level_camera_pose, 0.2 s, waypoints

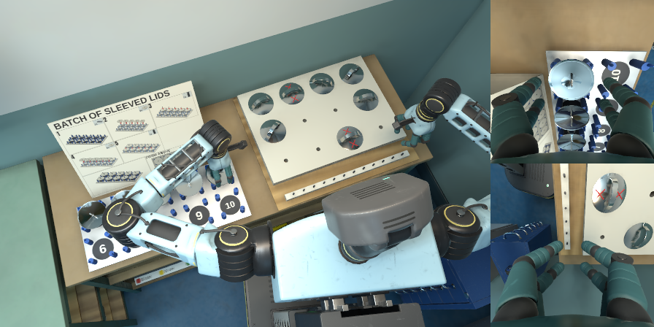R 483 1050 495, 0 100 0, -35 0 94, 25, tips 19 -21 131, 19 21 131, -19 20 131, -19 -21 131. L -82 1142 423, -2 100 -2, 34 -1 -94, 88, tips 19 52 131, 19 -52 131, -19 -52 131, -19 52 131. Base. Camera 2057, 0 93 36, 100 0 0
R621763374500600500465500594025t500500500i500500500m500500500r500500500 L479785356498600498534499406088t500500500i500500500m500500500r500500500 B500500500

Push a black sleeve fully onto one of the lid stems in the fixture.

Rr500500501 L485785355498600498524499403068t500487500i500512500m500512500r500489500
